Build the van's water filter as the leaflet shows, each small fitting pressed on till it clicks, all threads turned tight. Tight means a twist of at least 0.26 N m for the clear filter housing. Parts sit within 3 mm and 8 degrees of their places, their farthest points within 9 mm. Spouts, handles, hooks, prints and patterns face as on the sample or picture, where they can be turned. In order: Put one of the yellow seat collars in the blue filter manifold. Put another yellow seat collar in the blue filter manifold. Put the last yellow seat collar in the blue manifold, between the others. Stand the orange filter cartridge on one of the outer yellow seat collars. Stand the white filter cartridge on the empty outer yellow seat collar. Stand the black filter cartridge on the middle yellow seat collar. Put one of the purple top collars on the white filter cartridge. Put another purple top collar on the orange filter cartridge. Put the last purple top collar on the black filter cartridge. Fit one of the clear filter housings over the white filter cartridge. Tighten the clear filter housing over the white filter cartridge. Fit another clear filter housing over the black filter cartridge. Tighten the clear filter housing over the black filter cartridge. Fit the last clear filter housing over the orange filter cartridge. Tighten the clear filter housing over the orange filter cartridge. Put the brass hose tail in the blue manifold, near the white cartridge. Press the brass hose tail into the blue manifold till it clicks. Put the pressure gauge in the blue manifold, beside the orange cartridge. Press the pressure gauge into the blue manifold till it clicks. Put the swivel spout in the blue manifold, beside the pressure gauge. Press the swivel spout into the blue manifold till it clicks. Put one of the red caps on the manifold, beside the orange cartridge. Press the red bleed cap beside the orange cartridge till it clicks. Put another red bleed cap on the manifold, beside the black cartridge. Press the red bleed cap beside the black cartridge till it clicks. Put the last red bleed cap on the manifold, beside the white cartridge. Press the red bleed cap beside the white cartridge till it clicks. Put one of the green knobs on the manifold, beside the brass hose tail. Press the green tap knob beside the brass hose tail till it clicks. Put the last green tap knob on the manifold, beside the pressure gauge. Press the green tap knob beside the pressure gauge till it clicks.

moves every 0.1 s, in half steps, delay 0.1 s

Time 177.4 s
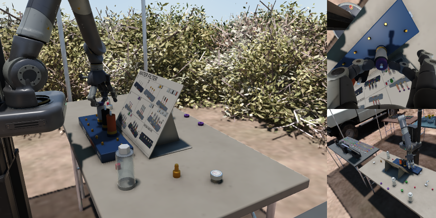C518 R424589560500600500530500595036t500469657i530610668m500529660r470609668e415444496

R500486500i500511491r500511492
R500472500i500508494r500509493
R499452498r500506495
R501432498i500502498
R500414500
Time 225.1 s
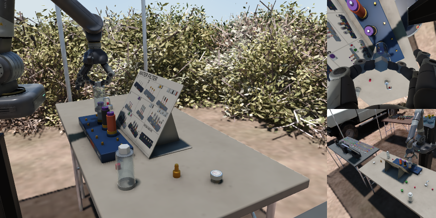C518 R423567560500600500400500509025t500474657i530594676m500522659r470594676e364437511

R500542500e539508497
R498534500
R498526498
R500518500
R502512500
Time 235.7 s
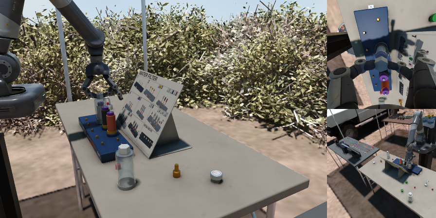C518 R424580560500600500599500512025t500474657i530602674m500522660r470599675e369439519

R496500499500600500500
R496500499500600500500
R496500499500598502500
R496500499500598502500
R496500499500600500500
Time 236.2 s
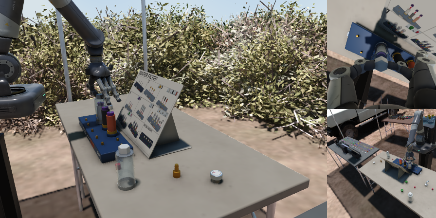C518 R424580559500600500567500426025t500474657i530602674m500522660r470599675e368439521

R496500501500600500500t500515492i500506496m500474485r500499500
R496500501500600500500
R498500502500598500500r500499500
R498500502500600500500r500497501
R498500502500596500500
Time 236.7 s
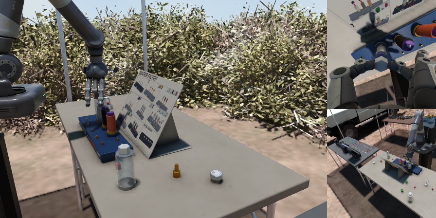C518 R424580559500600500477500403025t500474657i530603673m500522660r470597675e367439522

R498500502500564500500
R498500502500524498500
hold
hold
R498498502t500514494m500477488
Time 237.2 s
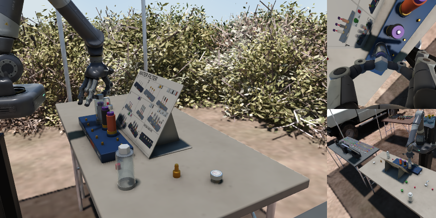C518 R424580559500600500442500419025t500474657i530603673m500522660r470595676e366439523

Rt500506498i500502499m500489496
Rt500499500i500501500m500499500
R498498502t500498500m500501500
R500498500t500497499m500502499
R500498500500492500500t500496500i500499501m500503500
R500498500500458500500t500494500i500509494m500507500r500512494
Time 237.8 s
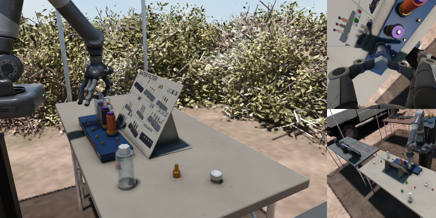C518 R424579560500600500444500417032t500470657i530604673m500525660r470595676e366439523

R500500500500420500500t500496500i500511492r500517491
R500500500500404500500t500498500i500515488r500517490
R500500500500402500500m500501500r500516489
R500498500500402502500i500510493r500513490
R498498500500402502500i500506495r500510492
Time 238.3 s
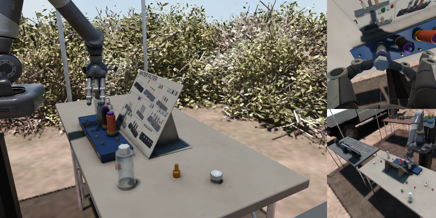C518 R424579560500600500527500404041t500467657i530615665m500531660r470619662e367439521

R500500500502402500500i500505496
R500500500502402500500i500507494
R500498498500402500500
R500498498500402500500r500501499
R500500500500402500500i500502498
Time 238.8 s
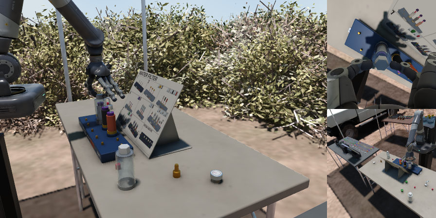C518 R424579560500600500594500466041t500466657i530623659m500531660r470624658e368439519

R500500500500402500500
R500500500500402500500i500502498
R500498500500402500500i500503497
R498498500500402500500
R500500500500404500500
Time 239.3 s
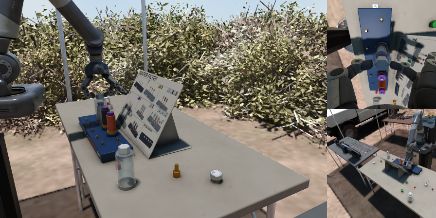C518 R424579560500600500582500557041t500466657i530622659m500531660r470625657e368439518

R500500500500402500500i500504496
R500500498500402500500
R500500498500402500500
R500500500500402502500
R500500500500402500500
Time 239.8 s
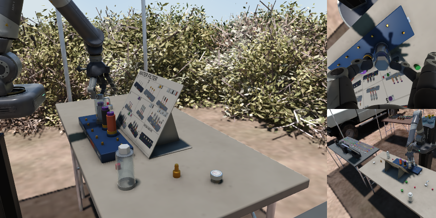C518 R423579560500600500502500600041t500466657i530622659m500531660r470625657e370439516

R500500500500402500500
R500500500500402500500
R500502500500404500500
R502502500500404500500
R500502500500400500500
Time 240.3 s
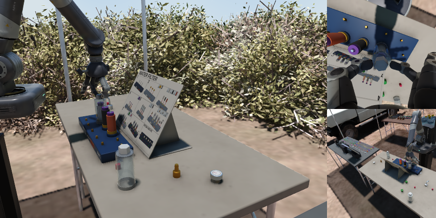C518 R424579560500600500420500560041t500466657i530622659m500531660r470625657e371439514

R500502500500400500500
R500502500500422500500
R500500500500464500500
R500500500500492500500
hold
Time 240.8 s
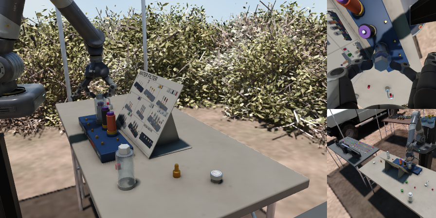C518 R424580560500600500400500509041t500466657i530622659m500531660r470625657e373440513

hold
Rt500509501i500503498m500491500
R500502500t500503500m500497499
Rt500508497i500499501m500488495r500495504
Rt500503500i500501499m500495500r500501500
Rt500498500m500500501r500501499
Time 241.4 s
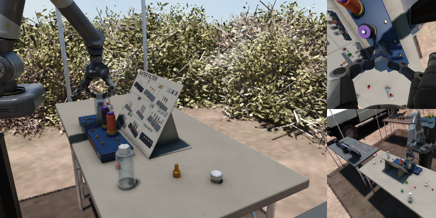C518 R424580560500600500400500509028t500472657i530624658m500524658r470622659e373440513

R500498498500506500500t500504498i500498501m500490496r500499501
R500500498500542500500t500512494i500496503m500479489r500493506
R500502500500582500500t500517491i500494505m500474484
R500500500500598500500t500516492i500494504m500475485r500492506
R500500498500600500500t500518492i500495503m500473485r500492506
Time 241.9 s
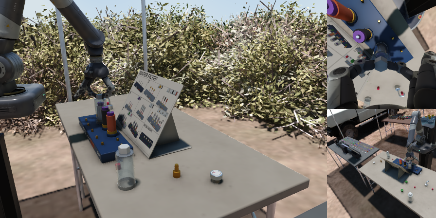C518 R423580560500600500413500549026t500473656i530614666m500522658r470618663e372440514

R500500498500600500500i500496502r500492505
R500500498500598500500r500492505
R498500498500598500500i500503498m500472484r500492505
R498500498500600500500r500492505
R498500498498600500500i500504497r500492505
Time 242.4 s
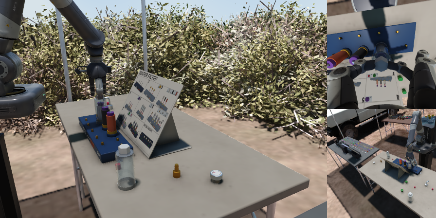C518 R424580560500600501490499599025t500474657i530604673m500523659r470606671e371439516

R498500498498600500500r500492504
R498500498500598500500
R498500498500598500500
R498500498500600500500m500471483r500497501
R498500500500600500500
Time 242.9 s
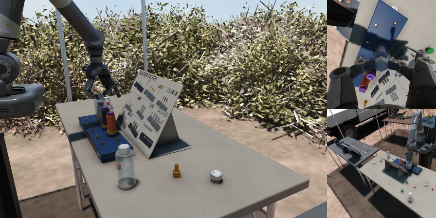C518 R424580560500600500576500565025t500474657i530602674m500523659r470596675e369439518

R498500500500598502500
R496500499500598502500
R496500499500600500500
R496500499500600500500
R496500499500600502500
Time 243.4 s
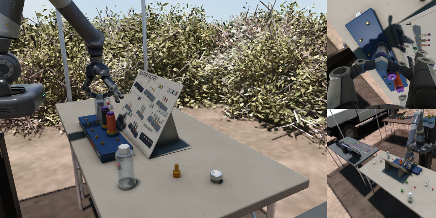C518 R424580560501600500597499475025t500474657i530602674m500523659r470594676e368439520

R496500499500598502500
R496500499500598500500
R496500499500600500500
R498500500500600500500
R498500500500598500500
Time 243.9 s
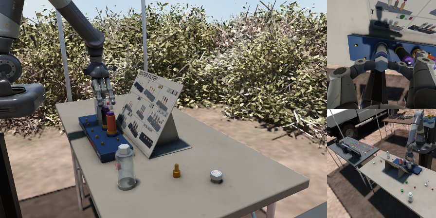C518 R424580559500600500535500406025t500474657i530602674m500523659r470594676e367439522

R498500500500598500500
R498500500500600500500
R498500502500598500500
R498500502500568500500
R498500500500528500500
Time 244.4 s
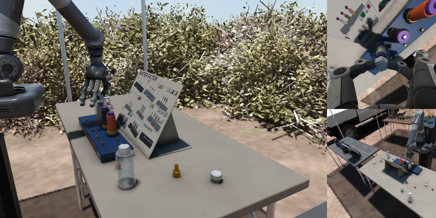C518 R424580559500600500447500415025t500474657i530602674m500523659r470594676e366439524

hold
hold
Rt500511495i500504498m500480490
R498498500t500503499i500501499m500495498
Rt500499500i500499500m500501500
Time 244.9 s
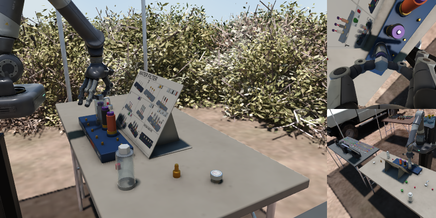C518 R424580559500600500442500419026t500474657i530603673m500523659r470594676e366439524

Rt500498500i500499501m500502500
Rt500497500m500503500
R500498500500492500500t500495500i500503498m500505500r500504498
R500498500502458500500t500494500i500512492m500506500r500515492
R500500500502420500500t500496500i500516489r500520489
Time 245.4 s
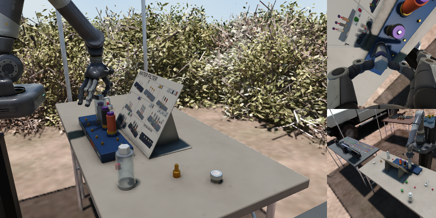C518 R424580560500600500454500411037t500468657i530606672m500529660r470599674e366439523

R500500500500404500500i500516488r500519488
R500498500500402498500i500508493r500514490
R500498500500402500500i500505495r500510492
R500498500500402500500i500505496r500507494
R500500500500402500500i500510492
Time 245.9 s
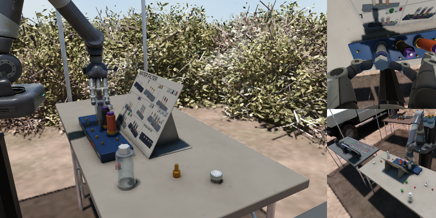C518 R424580560500600500544500410042t500466657i530617663m500531660r470622659e367439521

R500500500500402500500
R500498500500402500500i500504496r500501499
R500498500500402500500i500501499
R500500500500402502500
R500500498500402502500
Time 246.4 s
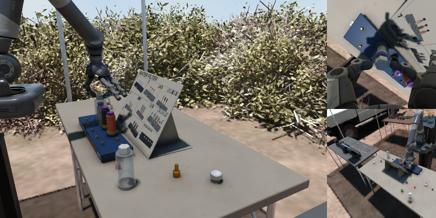C518 R423580560500600500599500484042t500466657i530625657m500531660r470624657e368439520

R500500498502404500500
R500498500502404500500
R500498500500402500500
R500500500500402500500
R500500500500402500500
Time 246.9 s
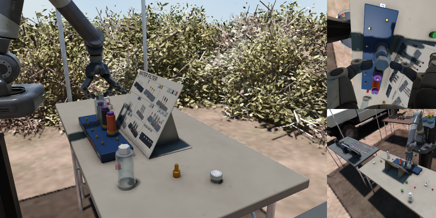C518 R424579560500600500571500571042t500466657i530625657m500531660r470624657e369439518

R500500498500402500500
R500500500500402500500
R500500500500402500500
R500500500500404500500
R500500498500404500500
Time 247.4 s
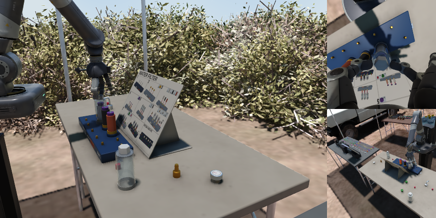C518 R424579560500600500484500599042t500466657i530625657m500531660r470624657e370439516

R500500500500402500500
R500502500500402500500
R500502500500402500500
R500502500500402500500
R500502500500400500500
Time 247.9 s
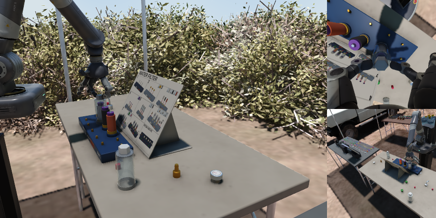C518 R424580560500600500410500544042t500466657i530625657m500531660r470624657e372440514

R500502500500422500500
R500500500500464500500
R500500500500492500500
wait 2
Rt500509500m500492500
R500502500t500513500m500488500
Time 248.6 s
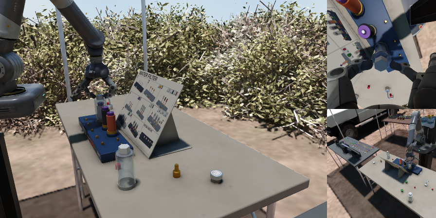C518 R424580560500600500400500509041t500466657i530625657m500531660r470624657e373440513

Rt500502500m500499500
Rt500503498i500497503m500495497r500497503
Rt500509495i500493506m500484491r500495504
R498500500500506500500t500516492i500493506m500474485r500493506
R498500500500542500500t500516492i500492506r500492506
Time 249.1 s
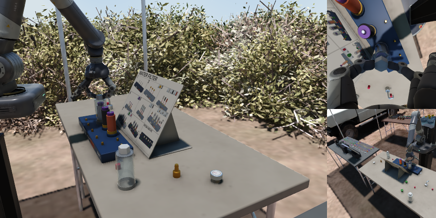C518 R424581560500600500401500510026t500473657i530621661m500523658r470621660e373440513

R500498500500580500500t500518492i500492506m500474486r500492506
R500498500500596500500i500492506r500492506
R498500500500600500500i500492505r500492505
R498500500500600500500i500492505m500473485r500492505
R498500500500600500500i500492505r500492505
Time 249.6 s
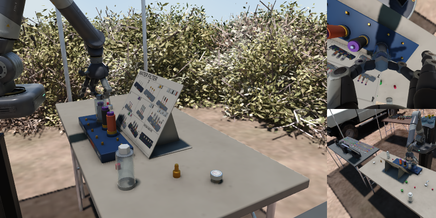C518 R424581560500600500437500578025t500474657i530608669m500523659r470609669e372440515

R498500500500600500500i500492505r500492505
R498500500500600500500i500493504r500492504
R498500500498598500500i500496502r500493504
R498500500498598500500
R498500500500600500500i500498501r500496502
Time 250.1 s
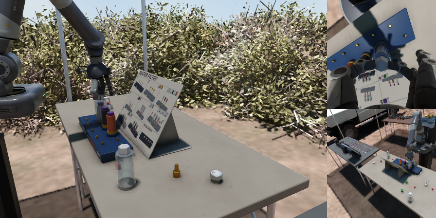C518 R424581560500600500528500596025t500475657i530599675m500523659r470598675e371439518

R498500500500600500500
R498500500500598500500
R498500500500598500500
R498500500500600502500
R498500500500600502500
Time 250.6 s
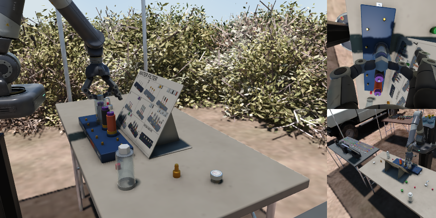C518 R424581560500600500595500532025t500475657i530598676m500523659r470594677e369439519

R498500500500598500500
R498500500500598500500
R498500500500600500500
R498500500500602502500
R500500500500484500500
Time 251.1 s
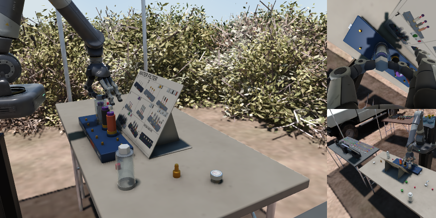C518 R424581560501600500582500443028t500474658i530597676m500525660r470594677e368439521

hold
R502500502t500518490i500499500m500470482
hold
hold
R500500500500504500500i500498500
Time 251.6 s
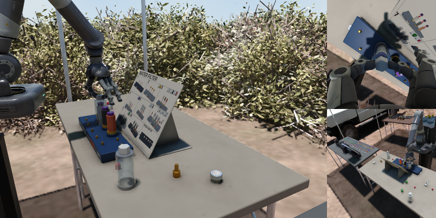C518 R424581560501600500590499457026t500474658i530596676m500524660r470594677e368439521

R500500500500508500500
R500500500500508502500
R500500500500510502500
hold
hold
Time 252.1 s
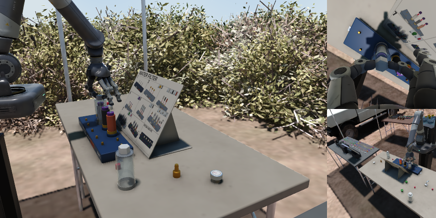C518 R424581560501600500588500452027t500474658i530594676m500525660r470594677e368439521

Rt500514493m500477488
R500498500t500505498m500491497
Rt500499500m500501500
R500498500t500498500m500502500
Rt500497500m500503500
Rt500496500m500503500
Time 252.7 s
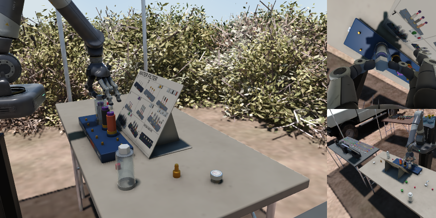C518 R424580560500600500587500451031t500472658i530594676m500527661r470594677e368439521

Rt500493500i500514493m500505499r500515492
Rt500495500i500520489r500520488
Rt500497500m500502500r500520487
Ri500514490r500516489
R500490498i500511492
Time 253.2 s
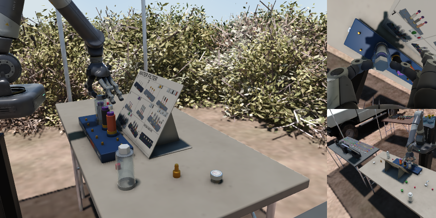C518 R424580560500600500587500451042t500467658i530613666m500531660r470614665e368439521

R500478498i500509493r500507494
R508464491t500501500i500506495
R515454483r500503497
R531456467r500503497
R546464452r500503497
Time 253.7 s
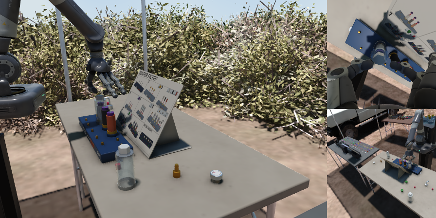C518 R426572557501600500587500451041t500467658i530624657m500531661r470620661e363438516

R556478437r500503497
R563494426r500503497
R564506420r500503497
R562510418r500503497
R556512417r500503497
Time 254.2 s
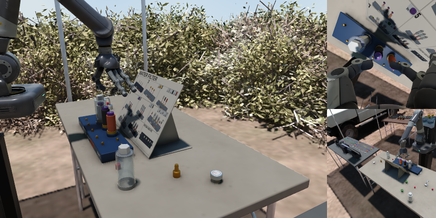C518 R443569538500600500587500451041t500467658i530624657m500531661r470618663e369439514

R553512414r500503497
R551510414r500504496
R549510412
R544510408r500506495
R540510406
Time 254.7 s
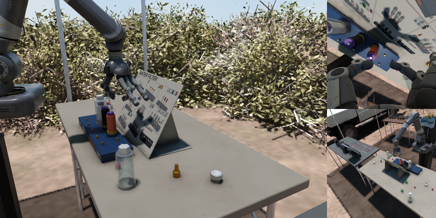C518 R457572514500600500587500451041t500467658i530624657m500531661r470615665e380442511

R536510407
R534510407r500505496
R530510404r500505496
R527510401500498500500r500505496
R521510400r500504496
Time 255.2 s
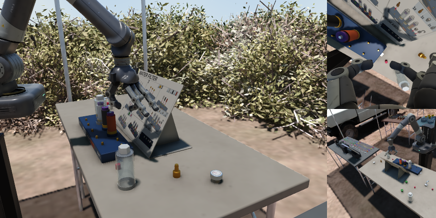C518 R466575487500600500587500451041t500467658i530624657m500531661r470621660e391447504

R518512402r500503497
R514512401
R510510400
R507512399
R504518401
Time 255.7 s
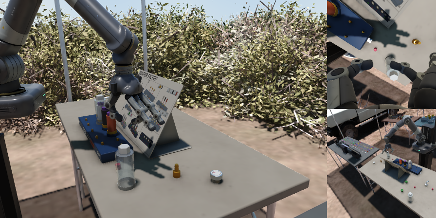C518 R471578459499600501587501452041t500467658i530624657m500531661r470624657e399452493

R500522413
R499522427
R498518447
R498514465
R499508484
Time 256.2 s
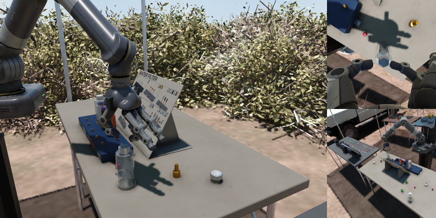C518 R471583439499600501587501452041t500467658i530624657m500531661r470625657e404458484

hold
hold
hold
hold
R502504498500494500500
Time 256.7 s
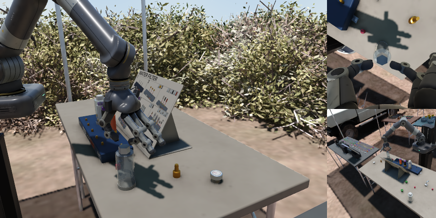C518 R471584438500600500587500451041t500467658i530624657m500531661r470625657e404458484

R502510498500490500500
R500516498
R500520500
R500524500
R500524500
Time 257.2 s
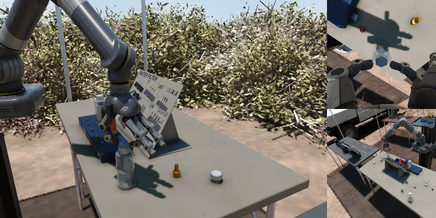C518 R471588438500600500589501455041t500467658i530624657m500531661r470625657e406460482

R500518500
R498514500
hold
R500502500
hold
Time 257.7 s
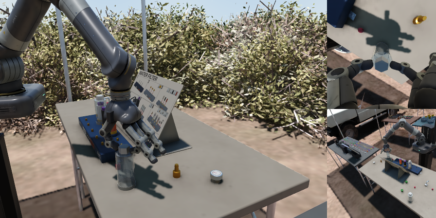C518 R471592437500600500589500455041t500467658i530624657m500531660r470625657e407462482

hold
Rt500509500m500491500
Rt500502499m500497498
Rt500508497i500496503m500488495r500495504
Rt500513494i500494505m500479489r500493506
Rt500518492i500492506m500473486r500492506
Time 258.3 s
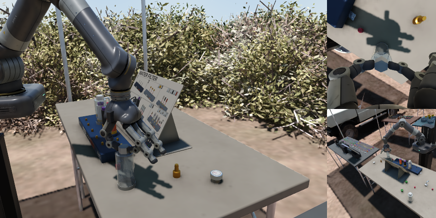C518 R471592437500600500589500455026t500473657i530621659m500523658r470621660e407462482

Ri500492506m500476487r500492506
R500494502t500517492i500492506m500474486r500492506
R499486506500498500500t500517492i500492505r500492505
R495474513500492500500i500492505r500492505
R489464526500486500500i500492505r500492505
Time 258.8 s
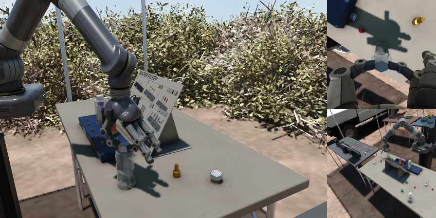C518 R470589439500600500591500458025t500475657i530609668m500523658r470608669e405460483

R484456544500480500500i500493504r500492505
R479454559500472500500i500493504r500492505
R475456567500468502500i500494504r500492504
R475460571500466502500i500495503
R474460573500466500500i500494503r500496502
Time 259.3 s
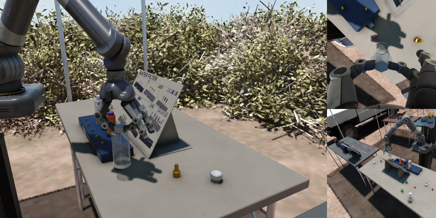C518 R465577455500600500599500483025t500475657i530599674m500523659r470597675e393449491

R474460573502466500500
R472460572502466502500
R474462573502466502500
R476462573500466502500
R474460573500464502500
